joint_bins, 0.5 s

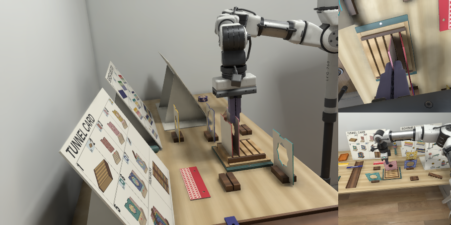R joints 21 104 -94 95 -77 88 -12, 717 232 934, -1 -5 -100, 100 -8 0, 2. Torso joints 617. Base. Camera 1051 1068 1235, -17 -94 -29, -98 20 -9

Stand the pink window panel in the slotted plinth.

128 125 127 129 125 123 128 1 128 128 128 128
